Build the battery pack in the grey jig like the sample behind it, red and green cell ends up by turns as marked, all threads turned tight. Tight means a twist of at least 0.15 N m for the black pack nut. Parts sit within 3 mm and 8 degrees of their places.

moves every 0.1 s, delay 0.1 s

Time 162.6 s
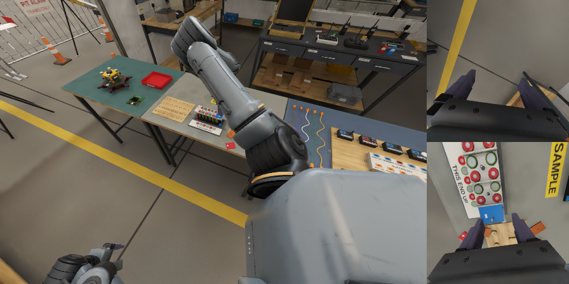C555 R519653415501600501531499595060e493543358 L407677231500600500492500400094e482641187 E415555

R548514524500482500500
R545520523500483501500
R543523523500484501500
R541527522500484500500
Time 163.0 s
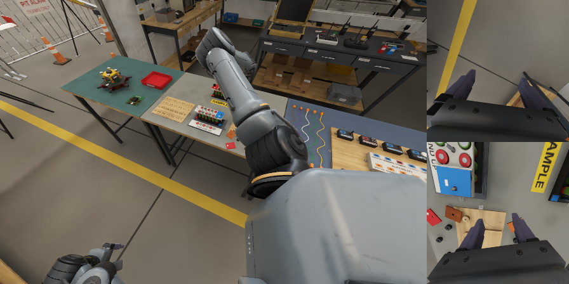C555 R538659428500600500505500600060e508554373 L405676235500600500492500400094e481640190 E415555

R538528520500486500500
R528524515501490500500
R518517510501493500500
R508509505500496500500
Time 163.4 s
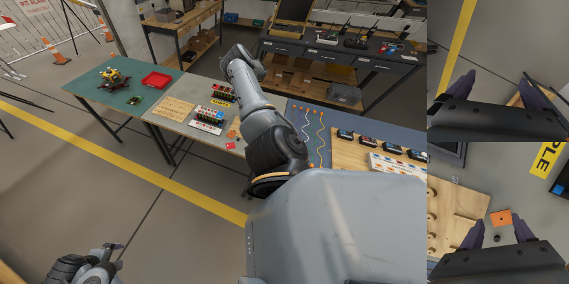C555 R553670436500600500486500599060e524564377 L406676235501600500492500400094e481640190 E415555

R504504502500498500500
R501502501
hold
hold
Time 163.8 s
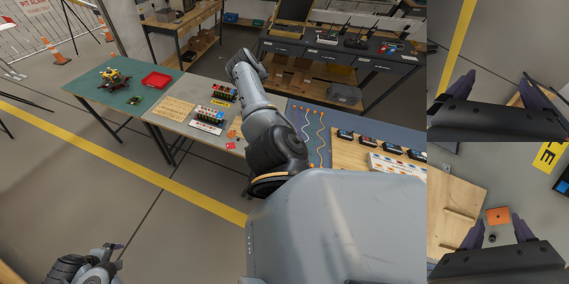C555 R555672437500600500483500599060e525565378 L406676235500600500492500400094e481640190 E415555

hold
hold
R501507501
R502513501
R502514500
